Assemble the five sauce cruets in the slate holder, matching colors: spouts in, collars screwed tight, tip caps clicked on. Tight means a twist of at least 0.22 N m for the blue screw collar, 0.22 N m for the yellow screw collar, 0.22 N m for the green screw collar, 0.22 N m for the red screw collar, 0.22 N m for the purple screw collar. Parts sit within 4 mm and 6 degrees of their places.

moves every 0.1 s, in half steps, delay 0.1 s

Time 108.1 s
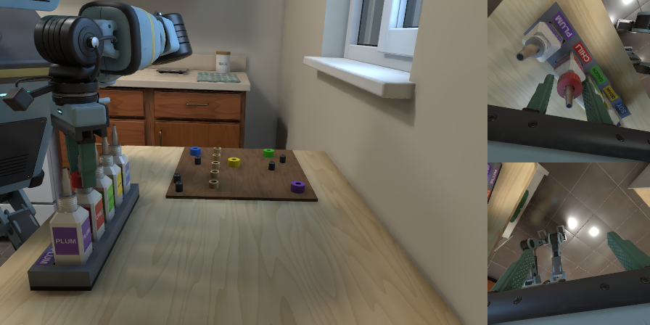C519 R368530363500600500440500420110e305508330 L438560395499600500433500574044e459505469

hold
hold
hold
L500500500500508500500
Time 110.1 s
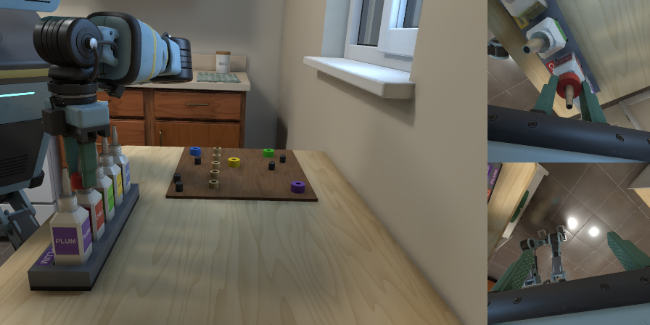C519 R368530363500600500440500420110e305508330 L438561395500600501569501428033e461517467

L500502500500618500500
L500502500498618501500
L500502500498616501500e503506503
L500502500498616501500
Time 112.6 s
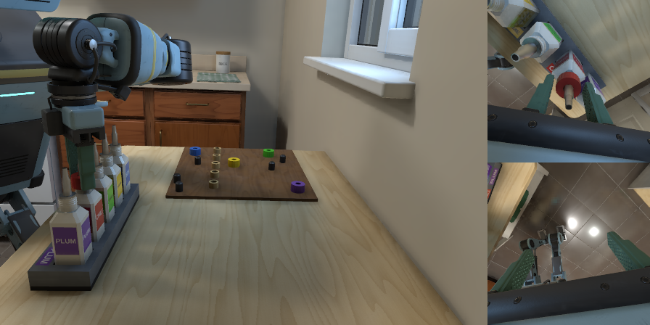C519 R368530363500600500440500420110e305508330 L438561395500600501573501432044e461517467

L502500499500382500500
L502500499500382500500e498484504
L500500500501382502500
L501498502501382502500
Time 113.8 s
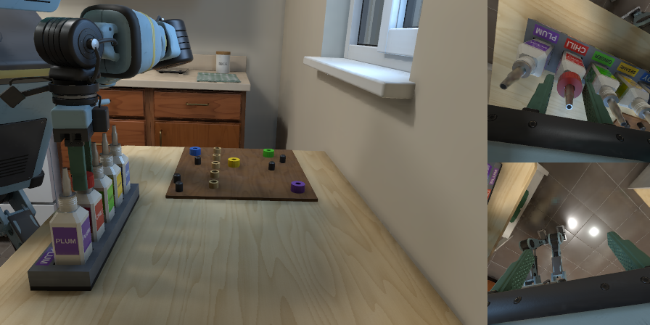C519 R368530363500600500440500420110e305508330 L438561395500600500468500595044e460508469

L500500500498458501500
L500500500500490500500
L500500500
hold
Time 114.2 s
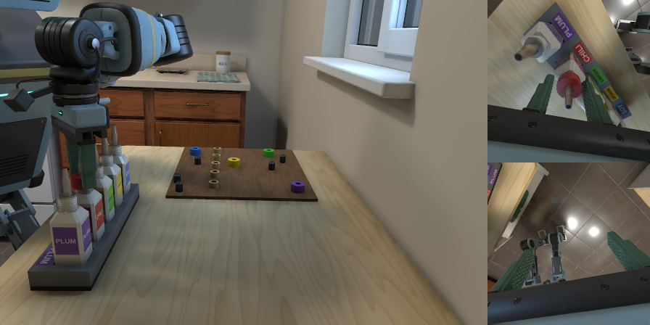C519 R368530363500600500440500420110e305508330 L438561395500600500433500574044e460506470

L500500500500500500475
hold
hold
hold
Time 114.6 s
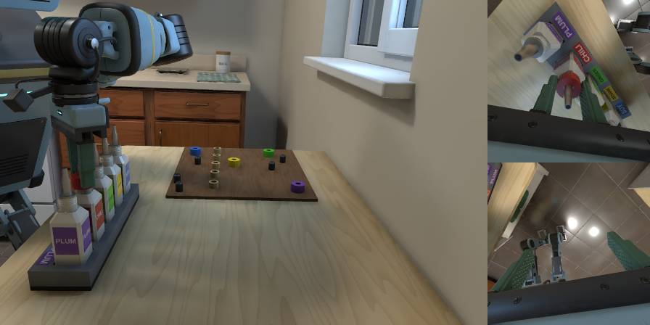C519 R368530363500600500440500420110e305508330 L438561395500600500433500574033e459506470

L500500500500526500500
L500502500500572500500e502510496
L502502499500604500500
L502502499500614500500
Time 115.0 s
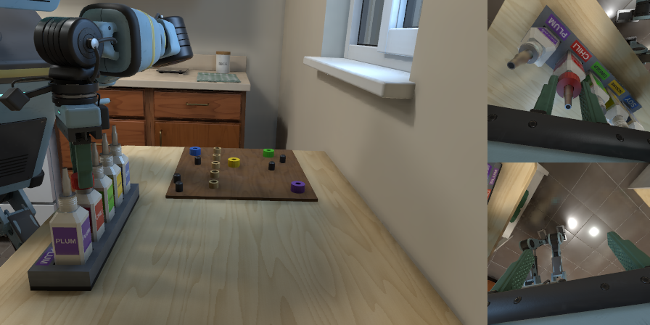C519 R368530363500600500440500420110e305508330 L438561395500600500453500589033e460507469

L502502499500618500500e503514497
L502502499500618500500
L499502498499616498500
L499502498499616498500e501512494
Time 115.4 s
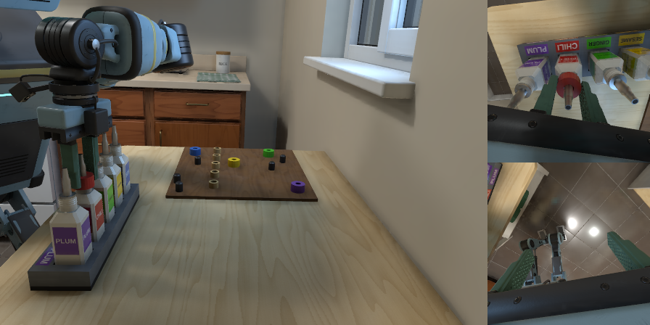C519 R368530363500600500440500420110e305508330 L438561395499600500538500592033e461511469

L500502497500618500500
L500502497500618500500
L499502498497618500500e504514502
L500502500497618500500
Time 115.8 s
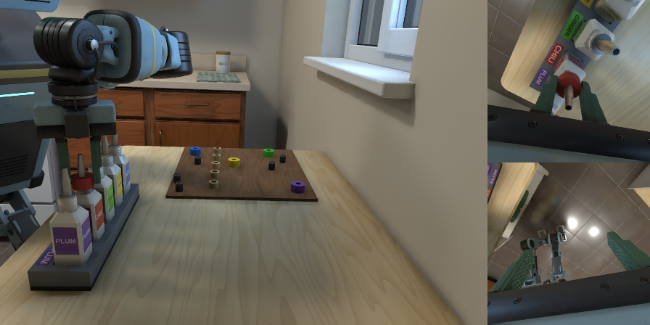C519 R368530363500600500440500420110e305508330 L438561395499600502596501530033e461514468

L500502500497618500500
L499502498500618500500e500512497
L499502498500616500500
L499502498497616500500e502504499
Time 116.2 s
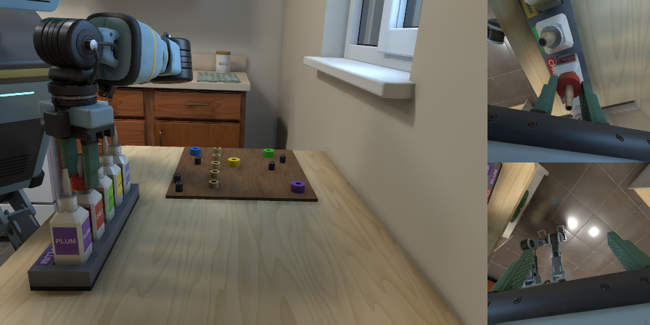C519 R368530363500600500440500420110e305508330 L438561395499600501583501444033e461517467

L500504500497618500500
L500504500497618500500
L500504500497618500500e503510500
L500504500498618501500
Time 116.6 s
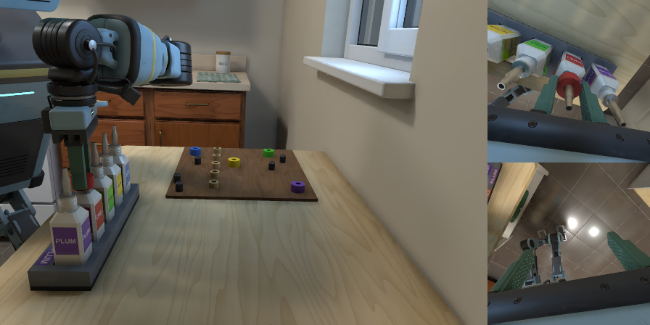C519 R368530363500600500440500420110e305508330 L438561395500600501510501401033e462519467

L500504500497616500500
L499504498497616500500e503506503
L499504498498590501500
L500504500500546500500
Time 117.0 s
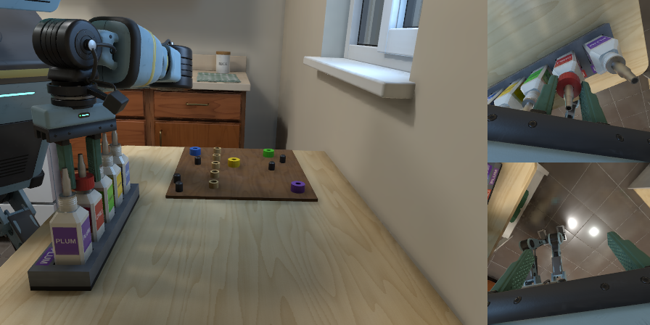C519 R368530363500600500440500420110e305508330 L438561395500600500431500428033e462520467

L500502500
hold
hold
L500502500500546500500
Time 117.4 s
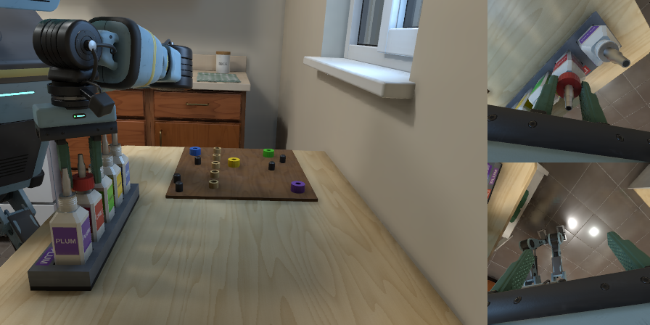C519 R368530363500600500440500420110e305508330 L438562395500600500418500443033e462520467

L500502500500582500500
L500502500500562500500
hold
L500502500500506500500
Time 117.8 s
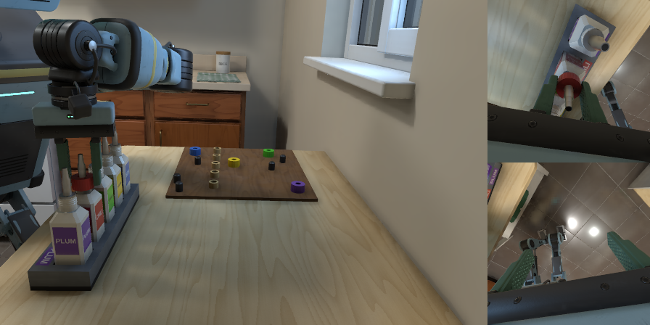C519 R368530363500600500440500420110e305508330 L438562395500600500403500477033e462522467

hold
hold
L500502500500500500511
hold
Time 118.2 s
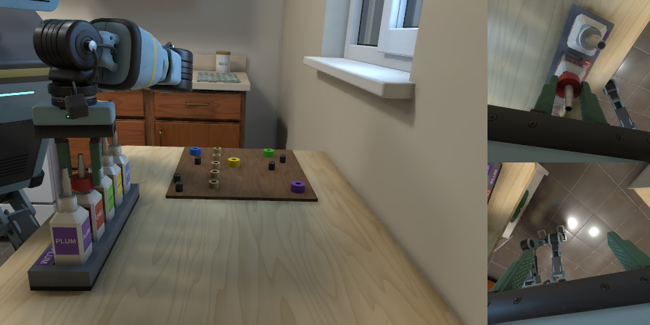C519 R368530363500600500440500420110e305508330 L438562395500600500402500479032e462522467

hold
hold
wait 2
L500478500
L501452502
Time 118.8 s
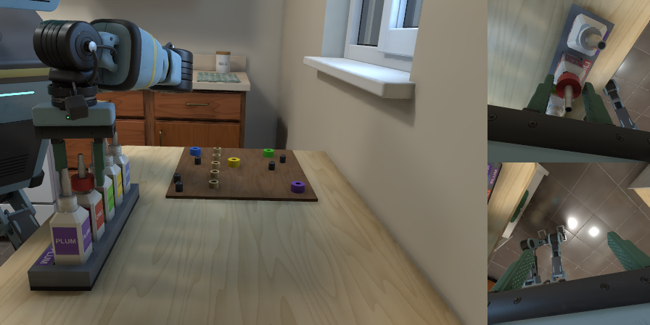C519 R368530363500600500440500420110e305508330 L438562395500600500402500479043e462522467

L504424507500490500500e493440511
L511410522500478500500e495422522
L527434555500466500500e513430559
L544474588501454502508e533462594
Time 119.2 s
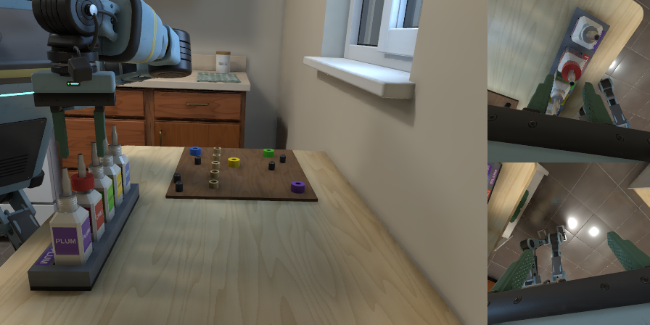C519 R368530363500600500440500420110e305508330 L439547398500600500404500471043e461511469

L554506603501450502500e542494608
L556524606500448500500e539508613
L554532606500448500500
L554532606501448502500
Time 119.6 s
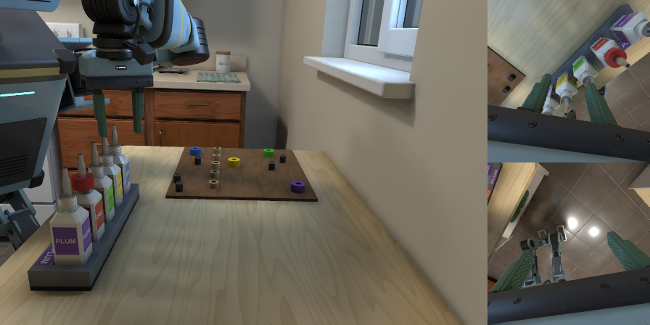C519 R368530363500600500440500420110e305508330 L450546418500600500421500439051e469507491

L554530606501450502500
L554530606503450500500e504520616
L554530606503450500500e495518610
L552530605500450500500e487522607
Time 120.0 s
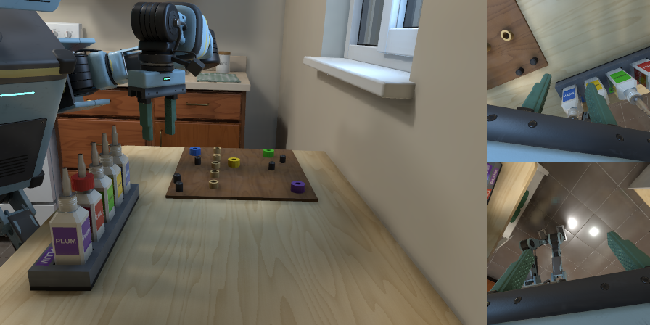C519 R368530363500600500440500420110e305508330 L460552439500600500446500416051e472512516

L554530606500448500500
L555530605502448499500
L554530606503450500500
L554530606501450502500
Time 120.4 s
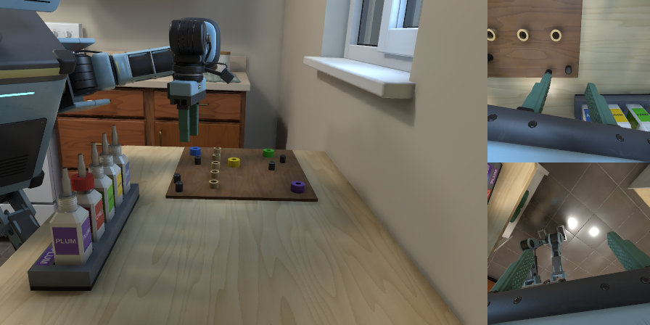C519 R368530363500600500440500420110e305508330 L474559464500600500487500401051e468519540

L554530606500450500500
L554530606502450499500
L555530605502450499500
L554532603502448499500
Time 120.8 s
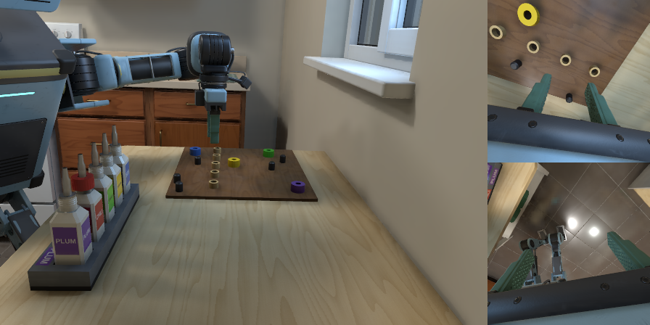C519 R368530363500600500440500420110e305508330 L485566487500600500525500403051e459526558

L546546594502450499500
L539558579502454499500
L525558549500466500500
L512548521500478500500
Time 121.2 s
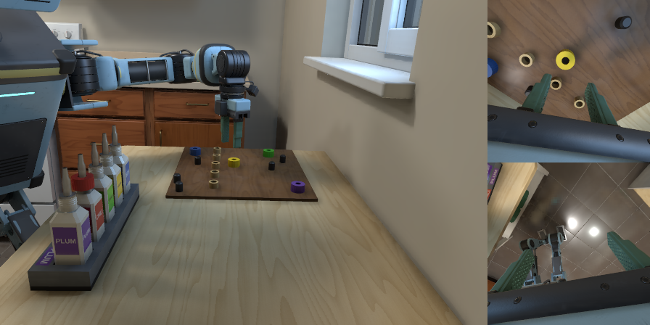C519 R368530363500600500440500420110e305508330 L496576508500600501559501419051e451530569

L504528505502490499500
L501510502502496499500
hold
hold
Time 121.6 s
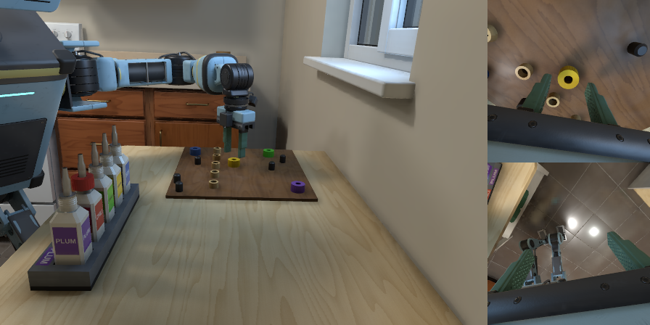C519 R368530363500600500440500420110e305508330 L497583510500600501567501426051e450531570

L500510500
L500522500
L500532500
L500534500
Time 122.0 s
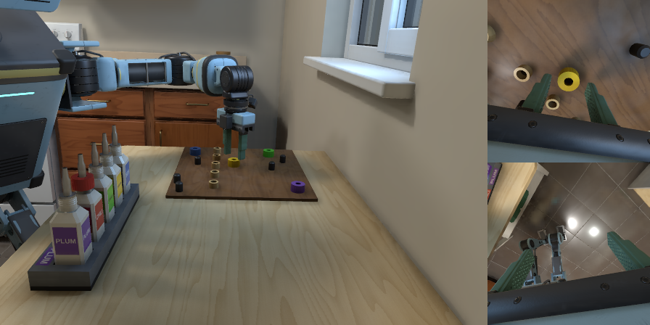C519 R368530363500600500440500420110e305508330 L497584511500600501567501426051e450531570

L500522500
hold
hold
L500500500500500500467
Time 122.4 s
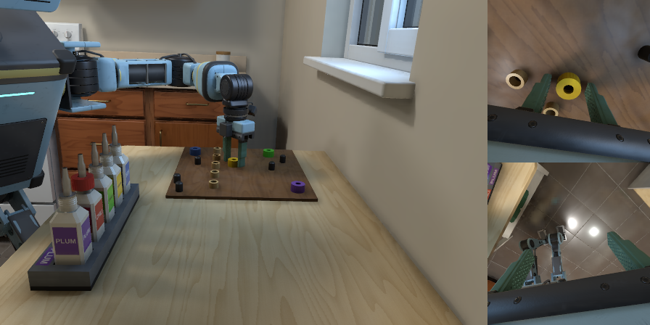C519 R368530363500600500440500420110e305508330 L497590511500600501567501426051e450532570

hold
hold
hold
hold
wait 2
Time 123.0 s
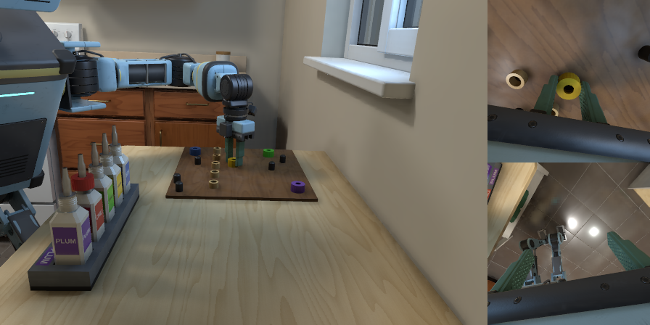C519 R368530363500600500440500420110e305508330 L497590511500600501567501426033e450532570

hold
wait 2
L495482494500490500500
L488462482500474500500
L470452457500452500500
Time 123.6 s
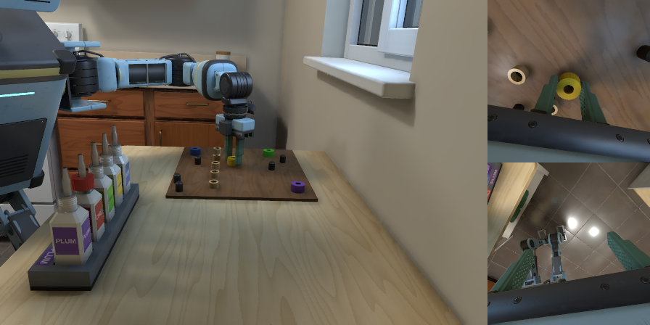C519 R368530363500600500440500420110e305508330 L497587510500600501571501430032e450532570

L454452437498432501500e522486479
Re496496501 L445454424498424501500e526480471
L444456422501422502500
L442458423501420502500
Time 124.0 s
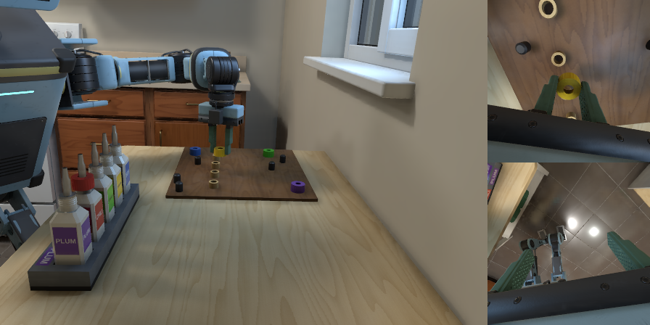C519 R368530363500600500440500420110e305508330 L486577496500600501596500473032e453529566

L441458422498418501500
L442458421498420501500e535472445
Re502506499 L442458421498420501500e539466437
L441458419498420501500e534464431
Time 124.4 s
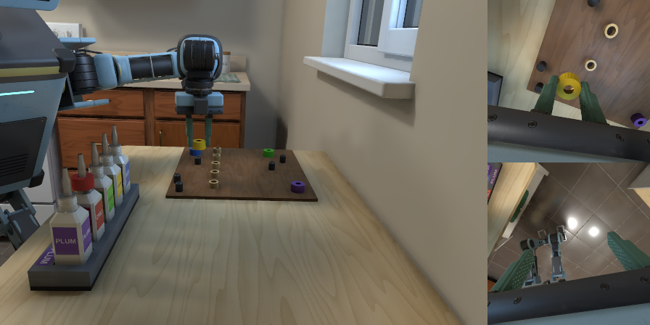C519 R368530363500600500440500420110e305508330 L474567479500600501595500532032e461524556

L441458419498418501500e530458426
L440456417498416501500e525448420
L439456416501414502500e521446415
L439454416501414502500e513444409
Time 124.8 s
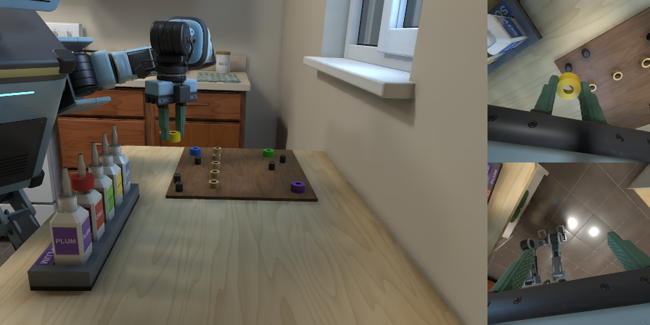C519 R368530363500600500440500420110e305508330 L461558461500600500558500581032e468515539

L436452413498412501500e503440407
L435452411498408501500
L435454411498408501500
L436460413500412500500
